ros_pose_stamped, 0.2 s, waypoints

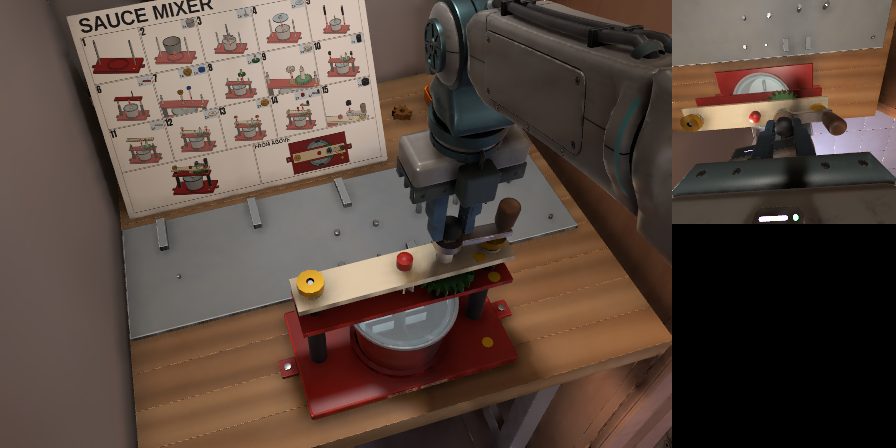R 387 -68 1100, 0 0 -100, -16 -99 0, 23. Camera 60 196 1599, 59 -24 -77, -42 -91 -4
pose: {position: {x: 0.3869, y: -0.0682, z: 1.1001}, orientation: {x: 0.997, y: -0.079, z: -0.002, w: 0.001}}
gripper: {position: 0.0232}

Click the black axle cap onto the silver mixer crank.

pose: {position: {x: 0.3865, y: -0.0681, z: 1.0925}, orientation: {x: 0.997, y: -0.079, z: -0.002, w: 0.001}}
gripper: {position: 0.0003}
